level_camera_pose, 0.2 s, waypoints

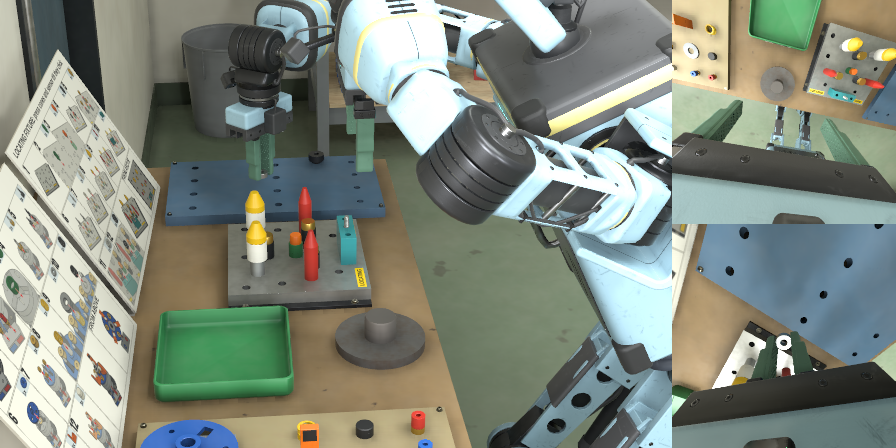R -126 776 1677, -1 100 0, 62 1 78, 19. L 28 574 1320, 0 100 0, -9 0 100, 110. Base. Camera 855, 0 46 89, 100 0 0
R468694669499600500562501578019 L507643580500600500491500600110 B500500500

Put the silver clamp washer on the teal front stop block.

R475690662499600500549501587000
